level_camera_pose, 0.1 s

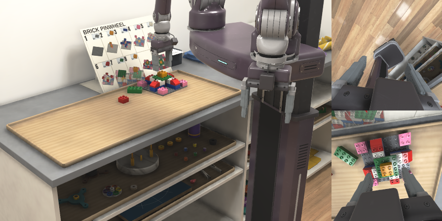R -21 636 1936, -1 100 1, 69 0 73, 70. L 241 462 1023, 0 100 -1, -94 0 34, 94. Base. Camera 742, 0 40 92, 100 1 0
R495659734499600501569500573070 L560615506500600499406500534094 B500500500

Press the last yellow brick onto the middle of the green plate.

R496647730499600500569500573070
